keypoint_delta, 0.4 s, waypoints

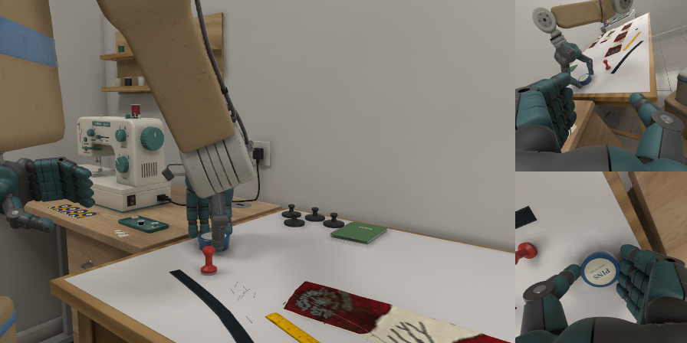R -102 301 961, 0 100 1, -27 -1 96, 71, tips 0 -52 180, 43 45 183, 14 45 183, -14 45 183, -43 45 183. L -429 222 914, 95 24 -20, -28 40 -87, 109, tips 0 69 181, 43 -66 184, 14 -66 184, -14 -66 184, -43 -66 184. Camera 1098, 0 16 99, 100 -1 0

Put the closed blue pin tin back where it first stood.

R500503498497501515504501487t500513499i500495499m500493499r500493499l500495499 L500500500499502496501498504t500500500i500500500m500500500r500500500l500500500
